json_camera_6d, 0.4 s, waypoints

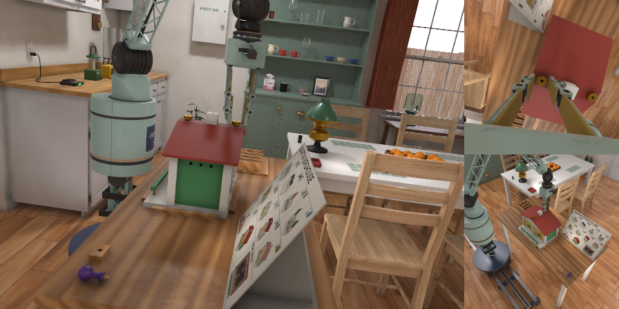R 17 -123 1196, -12 95 28, -99 -8 -13, 39. Base. Camera 496, 11 -95 -28
{"arm": {"position": [0.017, -0.123, 1.196], "rotation": [0.103, 0.290, -0.951, -0.988, -0.083, -0.132], "gripper": 0.039}, "base": [0.000, 0.000, 0.000]}

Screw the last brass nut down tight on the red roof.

{"arm": {"position": [0.016, -0.122, 1.196], "rotation": [0.684, 0.285, -0.672, -0.720, 0.112, -0.685], "gripper": 0.039}, "base": [0.000, 0.000, 0.000]}
